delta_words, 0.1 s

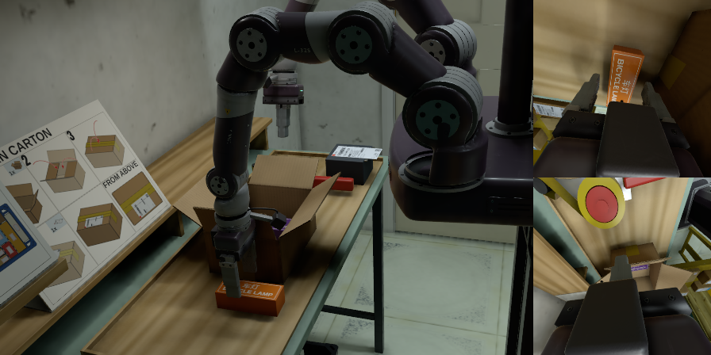R -4 528 1433, -9 97 -24, 93 -1 -37, 0. L -109 667 989, 1 100 0, 34 -1 94, 77. Base. Camera 740, -4 41 91, 100 9 0

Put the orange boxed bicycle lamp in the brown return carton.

L down 3 tipaway 0 B500500500
